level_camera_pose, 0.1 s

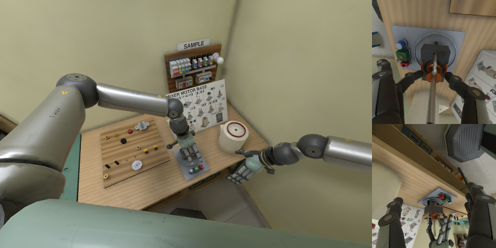R 244 622 243, -44 88 17, -36 -1 -93, 126, tips 0 -75 145, 23 74 147, 0 74 147, -23 74 146. L 15 641 347, 20 98 5, -41 3 91, 43, tips 0 31 144, 23 -93 137, 0 -30 146, -23 -96 134. Base. Head 7 51. Camera 1569, 0 78 63, 100 0 0
R561656311456588517464499407126t500500500i500500500m500500500r500500500 L504660337520598505459503591043t500500500i500500500m500500500r500500500 B500500500 E500500

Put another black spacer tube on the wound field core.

Rm500501500r500499500 L504659337520598505459503591044t500501500i500494496r500495496
